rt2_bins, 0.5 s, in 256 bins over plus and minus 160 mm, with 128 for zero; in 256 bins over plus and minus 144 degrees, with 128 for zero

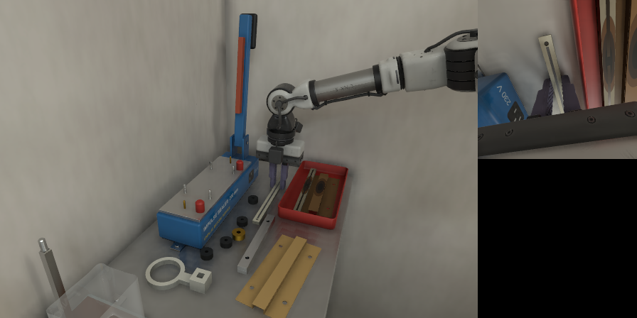R 781 -178 14, 0 0 -100, -93 -37 0, 15. Base. Camera 345 405 428, 64 -64 -43, -71 -71 0

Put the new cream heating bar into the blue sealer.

0 128 128 156 128 128 128 234 128 128 128
